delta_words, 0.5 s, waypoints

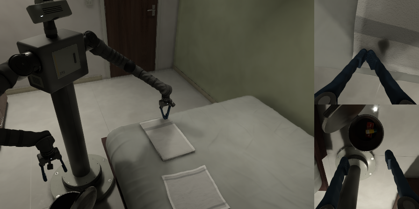R -512 1016 763, 0 100 0, -80 0 -60, 90. L 117 1107 1407, 5 99 -11, -88 -1 -47, 0. Camera 1717, 3 57 82, 100 -4 0

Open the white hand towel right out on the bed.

R right 0 L left 13 up 40 near 7 tipaway 0 open 5
